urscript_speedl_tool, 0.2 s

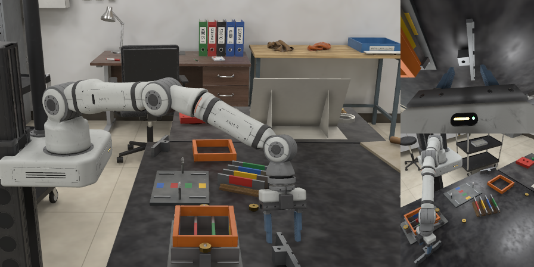R 213 645 1156, 4 96 -29, 99 0 12, 63. Base. Camera 719, 0 31 95, 100 -1 0

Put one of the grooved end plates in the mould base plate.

speedl(in_tool([0.014, -0.004, 0.034, 0.00, 0.00, 0.00]), a=5)
rq_move(110)
set_base([0.000, 0.000, 0.00])
